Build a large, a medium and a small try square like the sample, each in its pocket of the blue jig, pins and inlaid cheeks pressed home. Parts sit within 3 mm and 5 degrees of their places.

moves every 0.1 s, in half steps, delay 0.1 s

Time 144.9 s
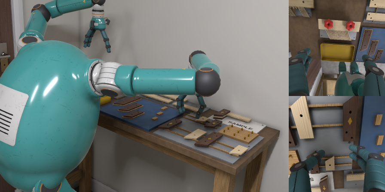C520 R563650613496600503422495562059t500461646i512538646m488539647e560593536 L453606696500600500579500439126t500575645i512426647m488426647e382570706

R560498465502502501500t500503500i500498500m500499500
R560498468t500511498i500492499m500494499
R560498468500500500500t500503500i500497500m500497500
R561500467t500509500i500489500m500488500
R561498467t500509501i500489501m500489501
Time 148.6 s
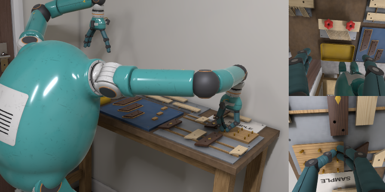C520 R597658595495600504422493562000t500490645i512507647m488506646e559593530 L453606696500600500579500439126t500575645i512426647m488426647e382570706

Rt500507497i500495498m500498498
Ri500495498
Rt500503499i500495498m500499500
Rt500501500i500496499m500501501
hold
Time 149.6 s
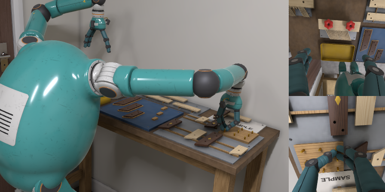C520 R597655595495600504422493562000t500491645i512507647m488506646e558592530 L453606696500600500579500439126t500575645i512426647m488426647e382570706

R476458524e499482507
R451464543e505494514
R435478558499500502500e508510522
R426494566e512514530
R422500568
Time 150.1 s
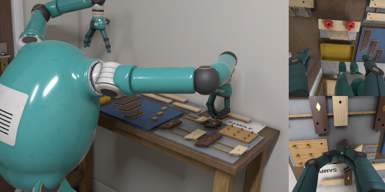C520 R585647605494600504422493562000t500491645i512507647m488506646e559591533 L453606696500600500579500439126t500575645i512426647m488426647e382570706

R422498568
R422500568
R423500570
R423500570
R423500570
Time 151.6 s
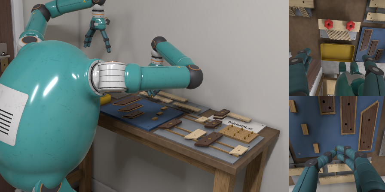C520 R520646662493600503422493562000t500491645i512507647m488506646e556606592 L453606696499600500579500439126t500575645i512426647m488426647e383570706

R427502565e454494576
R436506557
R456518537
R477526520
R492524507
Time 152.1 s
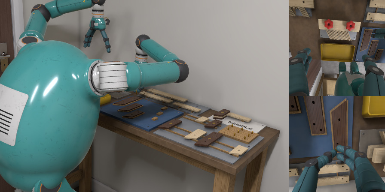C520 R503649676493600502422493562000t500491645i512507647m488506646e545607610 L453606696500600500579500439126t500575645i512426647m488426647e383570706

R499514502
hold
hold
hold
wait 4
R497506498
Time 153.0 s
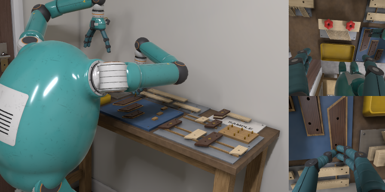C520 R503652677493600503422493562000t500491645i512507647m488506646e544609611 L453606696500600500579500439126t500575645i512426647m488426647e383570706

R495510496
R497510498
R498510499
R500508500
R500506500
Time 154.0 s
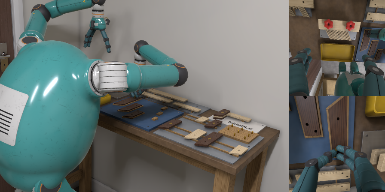C520 R502655676493600503422493562000t500491645i512507647m488506646e544611611 L453606696500600500579500439126t500575645i512426647m488426647e383570706

hold
hold
R500502500
hold
hold
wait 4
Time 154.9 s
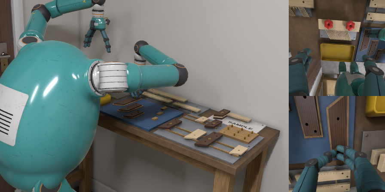C520 R502655676493600503422493562000t500491645i512507647m488506646e544611611 L453606696500600500579500439126t500575645i512426647m488426647e383570706

R500502500t500506498i500494498m500497499
Rt500506498
Rt500502499i500498499m500499499
Rt500498500i500500499m500502500
Rt500496501i500502500m500504501
Rt500495500i500503500m500506501
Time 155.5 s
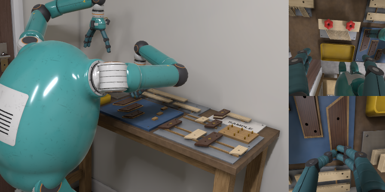C520 R502656676493600503422493562000t500492645i512508647m488505645e544611610 L453606696500600500579500439126t500575645i512426647m488426647e383570706

Rt500495500i500504500m500506501
Rt500496500i500505500m500506501
hold
hold
Rt500499500m500502500
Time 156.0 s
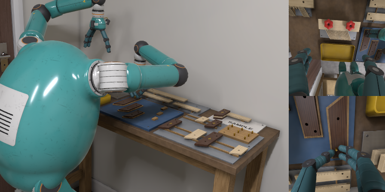C520 R502656676493600503422493562010t500486645i512514647m488513646e544611610 L453606696500600500579500439126t500575645i512426647m488426647e383570706

hold
R498492499
R497484500498500499500
R493482502498500496500
R486484505498500493500
R484490505496500492500
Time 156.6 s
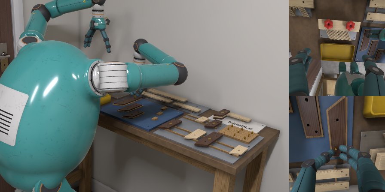C520 R502653676494600502422494562011t500485645i512514647m488514646e543609612 L453606696500600500579500439126t500575645i512426647m488426647e383570706

R484496505496500492500
R490502503
R497506500
R498508499
R498510499
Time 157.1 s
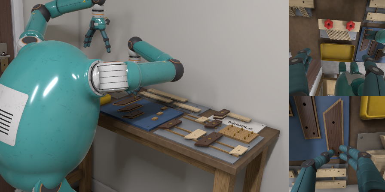C520 R499652677500600500422500563011t500485645i512514647m488514646e540608615 L453606696500600500579500439126t500575645i512426647m488426647e383570706

R501510498
R501512498
R501516498
R501518498
R501522498t500497502
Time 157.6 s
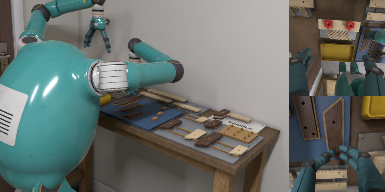C520 R499654677500600500422500563010t500486644i512514647m488514646e540609615 L453606696500600500579500439126t500575645i512426647m488426647e383570706

R500524500
R500524500
Rt500496503
hold
Rt500495504
R497522500t500494504
R499504502
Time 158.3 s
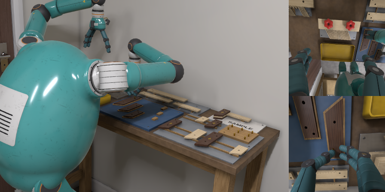C520 R499654677500600500422500563009t500487644i512514647m488514646e540609615 L453606696500600500579500439126t500575645i512426647m488426647e383570706

R504486498t500493504
R526472482
R549466462t500499500e543464455
R570480448502500501500t500503498e555462436
R580492443e556480422
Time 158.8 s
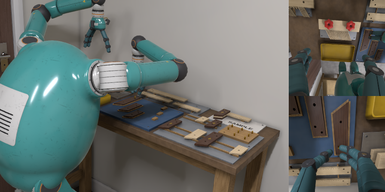C520 R504649673500600500422500562016t500481648i512514647m488514646e545605610 L453605696500600500579500439126t500575645i512426647m488426647e382570706

R583502438500500503500e552496416
R584500441t500501499
R583504438
R582500440500500500500
R582502440502500501500
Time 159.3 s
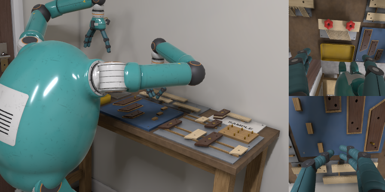C520 R530648655499600501422498562012t500485645i512514647m488514646e560602583 L453605696500600500579500439126t500575645i512426647m488426647e382570706

R582500440
R582502440499500502500
R584502441499500502500e509482423
R582502440
R583500438502500501500
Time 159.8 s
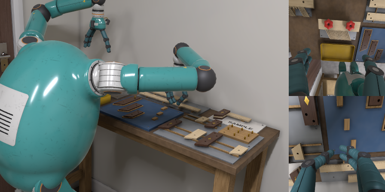C520 R553648638497600502422496562012t500485645i512514647m488514646e564598561 L453605696500600500579500439126t500575645i512426647m488426647e382570706

R582502440
R582500440
R582502440499500502500
R584502441502500501500
R584502441502500501500
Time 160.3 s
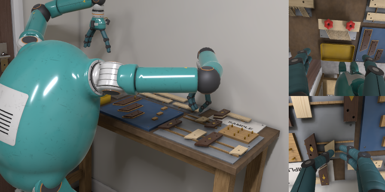C520 R574649623496600503422495562012t500485645i512514647m488514646e563595547 L453606696500600500579500439126t500575645i512426647m488426647e382570706

R582500440
R579500440500500500500
R577502443
R564510453500500500500
R547518466
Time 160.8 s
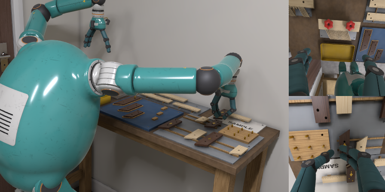C520 R596649607495600504422493562012t500485645i512514647m488514646e561594540 L453606696500600500579500439126t500575645i512426647m488426647e382570706

R523520483500500500500
R506520495
R500512500
hold
hold
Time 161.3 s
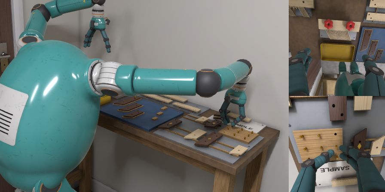C520 R603654602494600504422493562012t500485645i512514647m488514646e561595539 L453606696500600500579500439126t500575645i512426647m488426647e382570706

hold
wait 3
R500504500
R500508500
R500514500
R500516500
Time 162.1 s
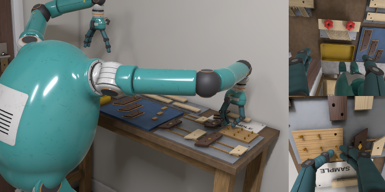C520 R603655602495600504422493562012t500485645i512514647m488514646e561595539 L453606696500600500579500439126t500575645i512426647m488426647e382570706

R500514500
R500510500
R500506500
hold
Rt500504500i500495499m500496500
Ri500494499
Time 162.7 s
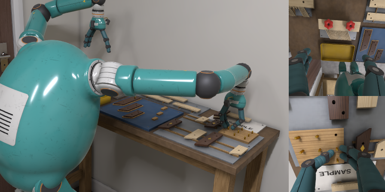C520 R603657602495600504422493562012t500485645i512514647m488514646e561597539 L453606696500600500579500439126t500575645i512426647m488426647e382570706

Rt500504500m500495500
Rt500504500i500495500m500495500
Rt500504500i500496500m500495500
Rt500504500i500496500m500495500
Rt500500499i500499500m500499500
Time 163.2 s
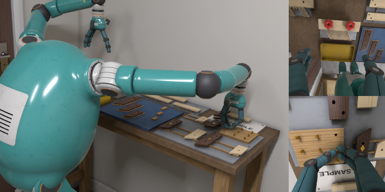C520 R603658602495600504422493562001t500490645i512508647m488508647e561597539 L453606696500600500579500439126t500575645i512426647m488426647e382570706

Rt500503499i500497499m500499499
Rt500505497i500495497m500497498
hold
Rt500505498i500494498m500497499
hold
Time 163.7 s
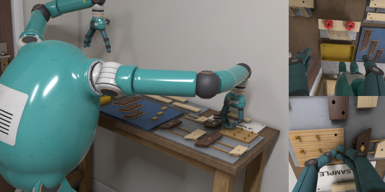C520 R603658602495600504422493562000t500492644i512507646m488504645e561597539 L453606696500600500579500439126t500575645i512426647m488426647e382570706

Rt500502500i500496499m500500501
Rt500501500m500502501
hold
Rm500501500
R500496500
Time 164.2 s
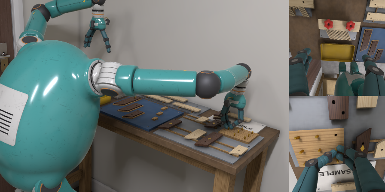C520 R603658602495600504422493562000t500492645i512507647m488505646e561597539 L453606696500600500579500439126t500575645i512426647m488426647e382570706

R500488500
R500474500
R496462505
R476458522
R452464539
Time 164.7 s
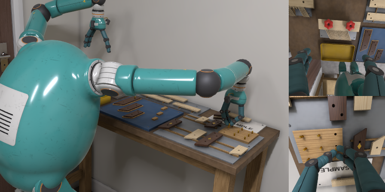C520 R602652602495600504422493562000t500492645i512507647m488505646e561595539 L453606696500600500579500439126t500575645i512426647m488426647e382570706

R436478554
R428494561e506500525
R423500564e507504531
R423500564e507510536
R423500564e506512538
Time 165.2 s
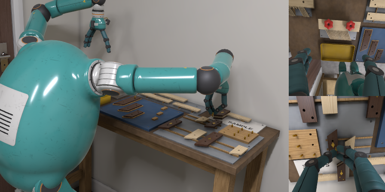C520 R585647617495600504422494562000t500491645i512507647m488505646e562594544 L453606696499600500579500439126t500575645i512426647m488426647e382570706

R423500564e506512548
R424498562
R423500564499500502500
R423500564
R423500564
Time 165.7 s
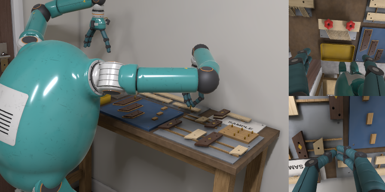C520 R563647634494600504422493562000t500491645i512507647m488505646e564598558 L453606696500600500579500439126t500575645i512426647m488426647e382570706

R424500562
R423500564
R423500564e485506575
R423500564e481502577
R423498564
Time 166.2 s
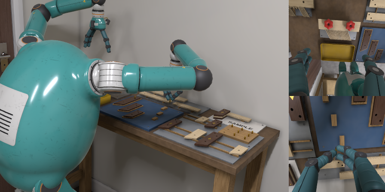C520 R541647652494600503422493562000t500491645i512507647m488505646e561602578 L453606696499600500579500439126t500575645i512426647m488426647e382570706

R424500562
R423498564
R423500564
R424500562
R424500562
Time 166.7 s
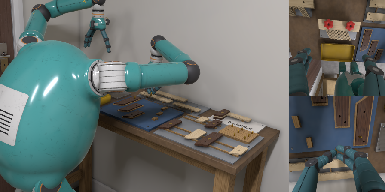C520 R520647669494600503422493562000t500491645i512507647m488505646e552604600 L453606696500600500579500439126t500575645i512426647m488426647e383570706

R430502557e450494565
R440510548e454496553
R464520530e471506531
R485530513500500503500
R498522503
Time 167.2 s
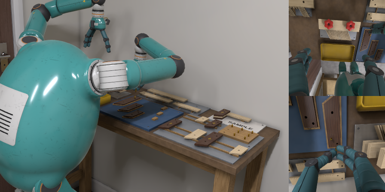C520 R503649683494600503422494562000t500491645i512507647m488505646e540604615 L453606696500600500579500439126t500575645i512426647m488426647e382570706

R500510500500500500500
hold
hold
hold
hold
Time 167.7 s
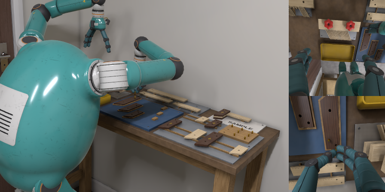C520 R502652683493600503422493562000t500491645i512507647m488505646e540605616 L453606696500600500579500439126t500575645i512426647m488426647e382570706

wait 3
R498504496
R496508495
R498510496
R500510500
R500508500
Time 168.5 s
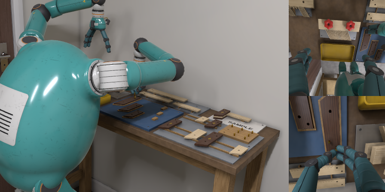C520 R502654683493600503422493562000t500491645i512507647m488505646e540606615 L453606696500600500579500439126t500575645i512426647m488426647e382570706

R500506500
R500504500
R500504500
hold
hold
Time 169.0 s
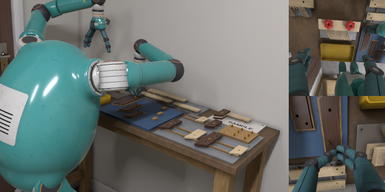C520 R502655683493600503422493562000t500491645i512507647m488505646e540607615 L453606696500600500579500439126t500575645i512426647m488426647e382570706

hold
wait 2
R500502500t500504498i500493497m500497499
R500504500t500505498
Rt500502499i500498499m500499499
Rt500499500i500501500m500502500
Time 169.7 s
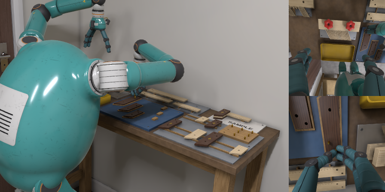C520 R502655683493600503422493562000t500492645i512507647m488503645e540608615 L453606696500600500579500439126t500575645i512426647m488426647e382570706

Rt500497500i500503500m500504500
Rt500496500i500504500m500505501
Rt500495500i500505500m500506501
Rt500496500i500505500m500507501
hold
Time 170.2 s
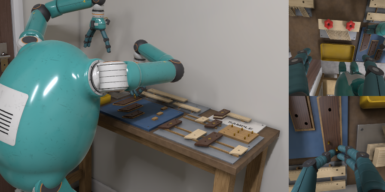C520 R502656683493600503422493562005t500487645i512512647m488509646e540608615 L453606696500600500579500439126t500575645i512426647m488426647e382570706

hold
Rt500499501
R500498500
R497492500m500501500
R496486502500500497500
R490482503498500496500
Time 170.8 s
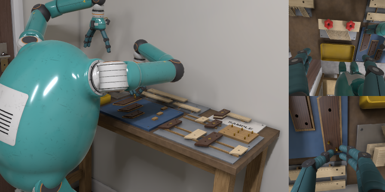C520 R502654683493600502422493562011t500485646i512514647m488513646e540607615 L453606696500600500579500439126t500575645i512426647m488426647e382570706

R488482503498500493500
R485490503498500493500
R485498503498500493500
R489502504
R496504502500500497500
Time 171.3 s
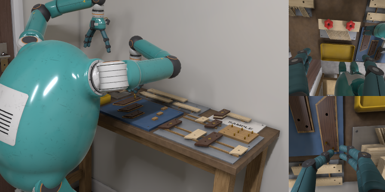C520 R498652683499600501422499562012t500485646i512514647m488514646e537604619 L453606696500600500579500439126t500575645i512426647m488426647e382570706

R500508500
R500510500
R500512500
R501512498
R500516497t500499500
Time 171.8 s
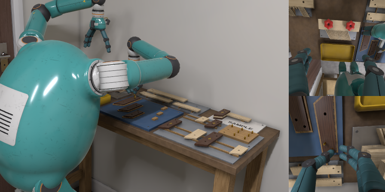C520 R498653684500600501422500562011t500486645i512514647m488514646e536605619 L453605696500600500579500439126t500575645i512426647m488426647e382570706

R501520498
R501524498t500497501
R500524500
R498524499t500496503
Rt500495504
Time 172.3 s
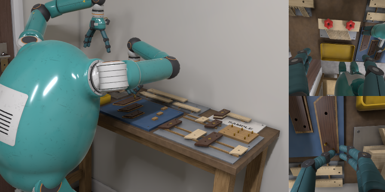C520 R498654683501600501422500563009t500488643i512514647m488514646e536606619 L453606696500600500579500439126t500575645i512426647m488426647e382570706

Rt500494504
hold
R497520500t500493504
R499504502t500492505
R504484498t500492505
R527472481t500492504
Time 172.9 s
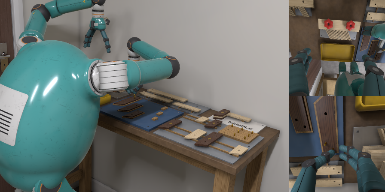C520 R498653683501600500422500562012t500485646i512514647m488514646e536605619 L453606696500600500579500439126t500575645i512426647m488426647e382570706

R555466462500500503500t500499500
R575480449t500504498e558488438
R584494444t500505497e561492428
R587502440502500501500e557500423
R587502440e550500420
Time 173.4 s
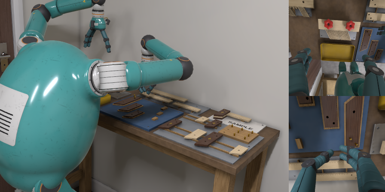C520 R519648670499600501422499562012t500484646i512514647m488514646e551603602 L453606696500600500579500439126t500575645i512426647m488426647e383570706

R587500440
R587500440499500502500
R588504439
R587502440500500503500
R587502440
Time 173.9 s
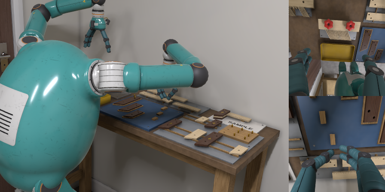C520 R540648655498600502422497562012t500485645i512514647m488514646e559602584 L453606696500600500579500439126t500575645i512426647m488426647e382570706

R587502440
R585500442500500500500
R585500442502500501500e507482435
R587502440
R588502439
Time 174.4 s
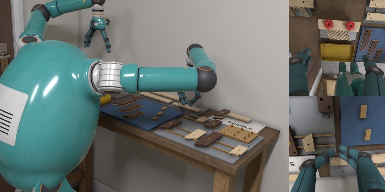C520 R565648639497600503422496562012t500485645i512514647m488514646e564599564 L453605696500600500579500439126t500575645i512426647m488426647e382570706

R587502440500500503500
R588502442
R588500442
R587500440
R584502441502500501500
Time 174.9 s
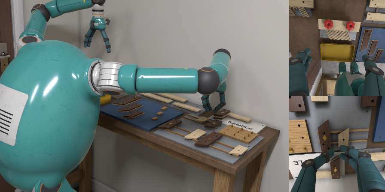C520 R589649622495600503422494562012t500485645i512514647m488514646e563597552 L453606696500600500579500439126t500575645i512426647m488426647e382570706

R581504444
R570508453
R554514463e498496499
R532520479
R511520493
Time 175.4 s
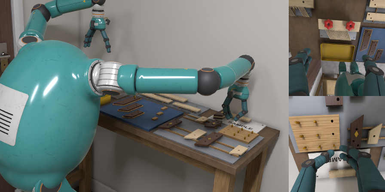C520 R608651609494600504422493562012t500485645i512514647m488514646e563597549 L453606696500600500579500439126t500575645i512426647m488426647e382570706

R500514500
hold
hold
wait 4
R500504500
R500508500
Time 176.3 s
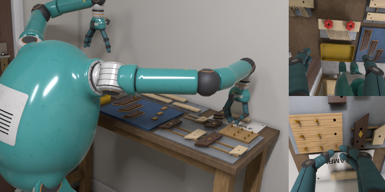C520 R608653609495600504422493562012t500485645i512514647m488514646e563598549 L453606696500600500579500439126t500575645i512426647m488426647e382570706

R500514500
R500516500
R500514500
R500510500
hold
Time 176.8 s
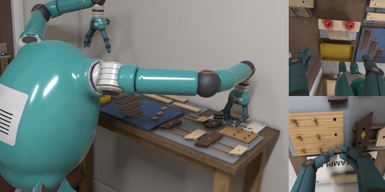C520 R608657609495600504422493562012t500485645i512514647m488514646e563599549 L453606696500600500579500439126t500575645i512426647m488426647e382570706

R500502500
Rt500504500i500495500m500496500
Rt500505500
Ri500495500m500496500
Rt500505500i500494500m500495500
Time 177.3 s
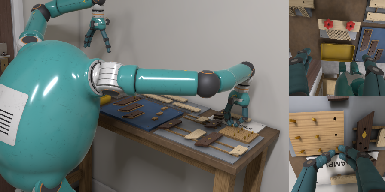C520 R609657609495600504422493562005t500488645i512511647m488511646e563599549 L453606696500600500579500439126t500575645i512426647m488426647e382570706

Rt500505500i500494500
Rm500495500
Rt500501500i500498499m500499500
Rt500504498i500495497m500498499
Rt500506496i500494496m500497498
